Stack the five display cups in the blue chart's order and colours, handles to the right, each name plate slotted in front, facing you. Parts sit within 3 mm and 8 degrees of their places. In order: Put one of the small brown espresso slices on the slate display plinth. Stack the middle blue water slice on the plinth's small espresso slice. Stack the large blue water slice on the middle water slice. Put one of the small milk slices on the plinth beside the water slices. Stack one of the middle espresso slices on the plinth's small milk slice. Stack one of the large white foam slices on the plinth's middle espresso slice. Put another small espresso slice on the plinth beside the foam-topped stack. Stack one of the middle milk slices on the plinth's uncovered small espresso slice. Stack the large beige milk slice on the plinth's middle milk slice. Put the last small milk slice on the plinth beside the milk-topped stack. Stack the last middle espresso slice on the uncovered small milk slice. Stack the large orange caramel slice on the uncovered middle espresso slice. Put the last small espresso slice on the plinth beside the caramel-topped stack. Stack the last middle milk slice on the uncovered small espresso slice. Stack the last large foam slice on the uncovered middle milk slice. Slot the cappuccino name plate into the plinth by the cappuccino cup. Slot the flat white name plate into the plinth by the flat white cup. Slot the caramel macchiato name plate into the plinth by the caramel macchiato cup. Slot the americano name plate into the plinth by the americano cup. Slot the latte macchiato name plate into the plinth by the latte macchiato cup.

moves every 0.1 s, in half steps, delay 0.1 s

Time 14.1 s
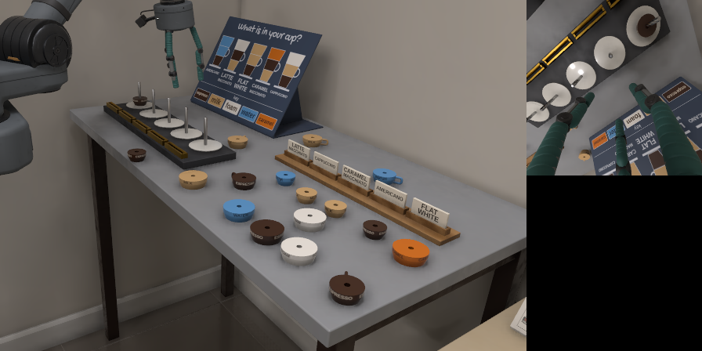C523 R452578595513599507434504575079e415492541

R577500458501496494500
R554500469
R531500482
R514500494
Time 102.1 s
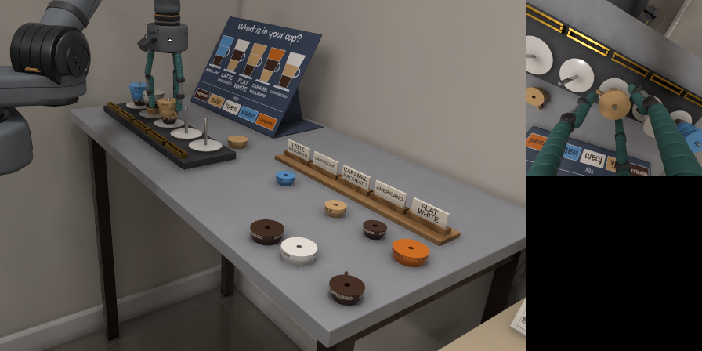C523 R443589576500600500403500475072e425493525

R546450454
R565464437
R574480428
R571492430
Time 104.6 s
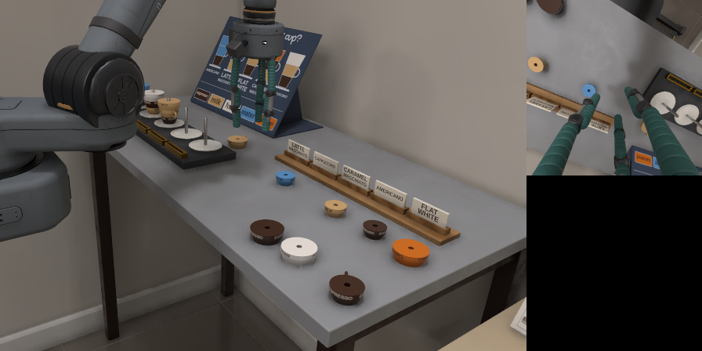C523 R500578504500600500403500475057e468486459

B500491500
hold
hold
R513500488 B500499500
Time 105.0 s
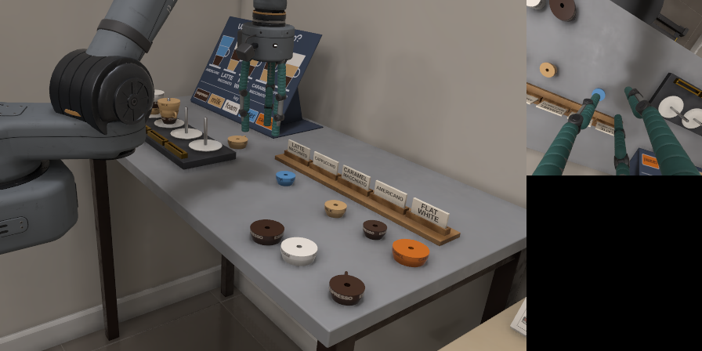C523 R503578500500600500403500475057e472486454

R529500470
R550502449
R565504437
R574506428
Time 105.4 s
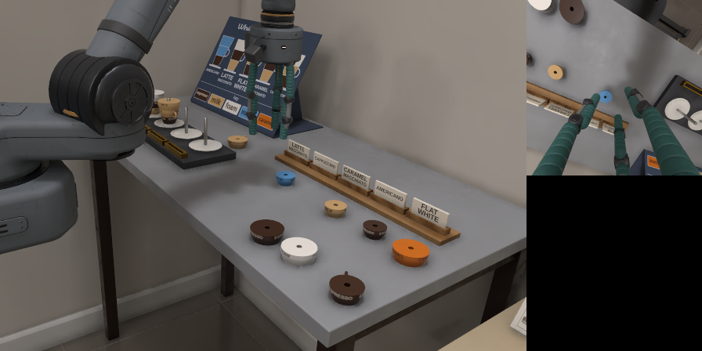C523 R509578494500600500403500475057e474486450

R576508424
R577514422
R575522426
R569532434
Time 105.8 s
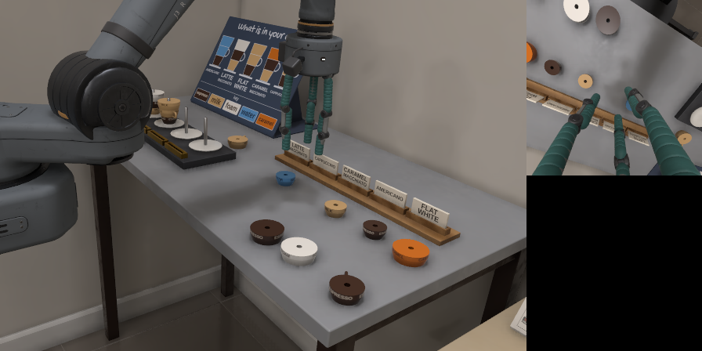C523 R525581477499600500403499475057e483488442

R557542444
R535544466
R516540486
R504530497499500497500
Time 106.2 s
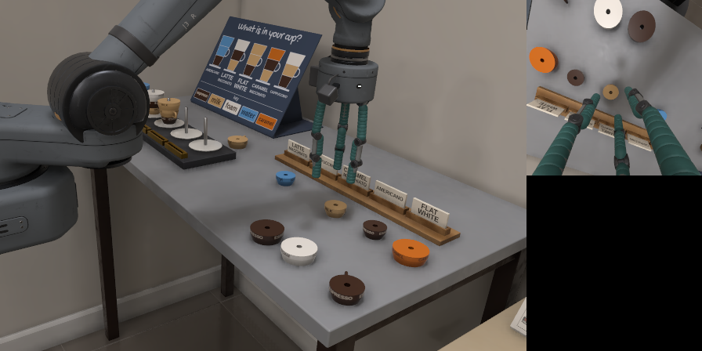C523 R537589465499600500403499475057e491493437

R500520500
R500510500
R500504500
hold
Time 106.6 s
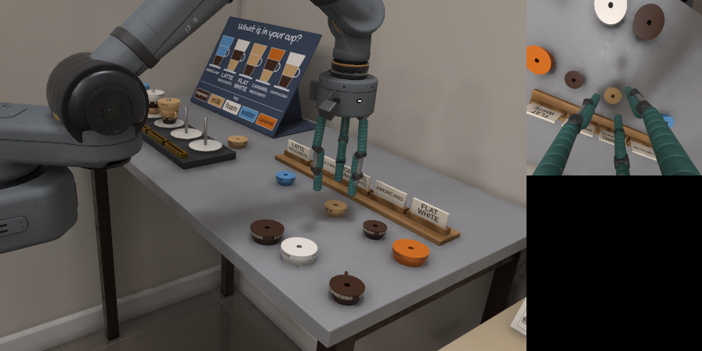C523 R538594465500600500403500475057e493495437

hold
hold
R502514501
R504530502
R504548500
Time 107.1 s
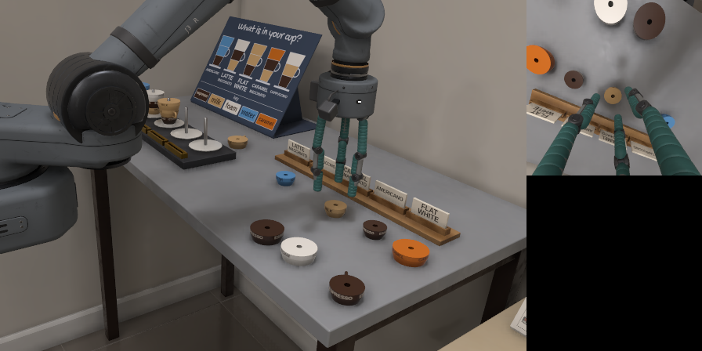C523 R538595465500600500403500475057e493495438

R504556500500502500460
R503546499502502501460
R502526501503500499460
R500510500501500498460
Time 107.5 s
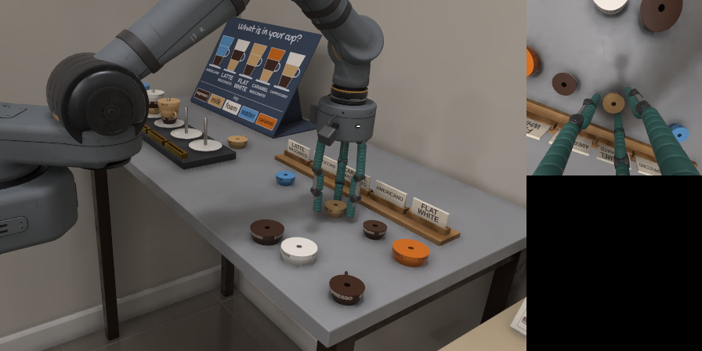C523 R539605465499600500403499476053e497500439

R497502501500500500460
R500500500500500500490
R502500501500500500490
R500500500500500500490
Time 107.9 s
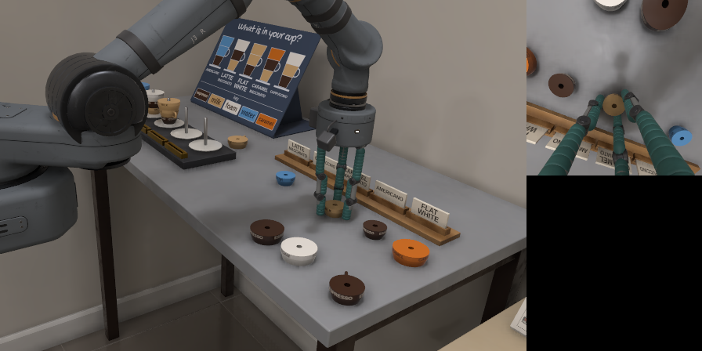C523 R539607465500600500403500476040e497501439

R500500500
hold
hold
R500484500
